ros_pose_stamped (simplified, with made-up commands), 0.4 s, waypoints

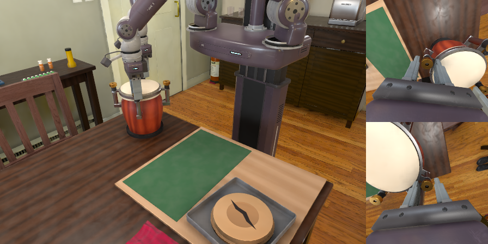R 324 -281 212, 1 0 -100, -5 -100 0, 38. L 458 -120 212, -1 0 -100, -37 -93 0, 38. Base. Camera 895 634 597, -56 -65 -51, -75 67 -3
right_pose: {position: {x: 0.3237, y: -0.2806, z: 0.2121}, orientation: {x: 1.000, y: -0.025, z: 0.007, w: 0.002}}
right_gripper: {position: 0.0378}
left_pose: {position: {x: 0.4577, y: -0.1204, z: 0.2123}, orientation: {x: -0.982, y: 0.187, z: 0.003, w: 0.000}}
left_gripper: {position: 0.0377}
base: {forward: 0.0000, left: 0.0000, turn_left: 0.000}

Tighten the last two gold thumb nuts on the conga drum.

right_pose: {position: {x: 0.3240, y: -0.2803, z: 0.2123}, orientation: {x: 0.919, y: 0.394, z: 0.006, w: 0.004}}
left_pose: {position: {x: 0.4588, y: -0.1205, z: 0.2123}, orientation: {x: -0.988, y: -0.152, z: 0.004, w: 0.000}}
base: {forward: -0.0002, left: -0.0001, turn_left: 0.000}
